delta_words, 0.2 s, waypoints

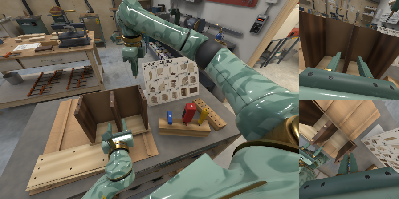R -63 279 453, 0 100 -1, 24 1 97, 6. L -146 442 284, -28 22 93, 96 0 29, 50. Base. Head -30 45. Camera 1480, 0 71 71, 100 0 0

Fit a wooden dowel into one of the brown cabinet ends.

R right 0 close 6 L left 1 B500500500 E501500
